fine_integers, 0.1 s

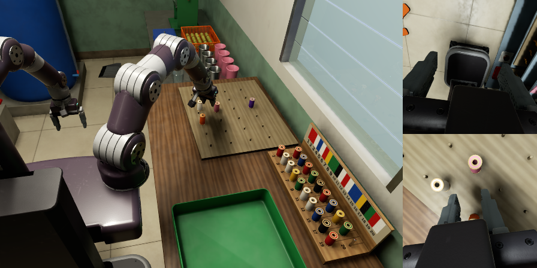R 517 -543 112, 38 -30 -87, -61 -79 1, 34. L 515 51 55, 0 0 -100, 0 -100 0, 94. Base. Camera -461 -263 862, 71 -18 -68, -21 -98 5
51703,-54277,11162,27350,-9301,7040,3396,51465,5128,5475,-31411,5,2,9400,0,0,0

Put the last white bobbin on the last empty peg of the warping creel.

56143,-52834,10016,27764,-8460,7340,3396,51462,5122,5471,-31411,5,-2,9400,4,0,-1
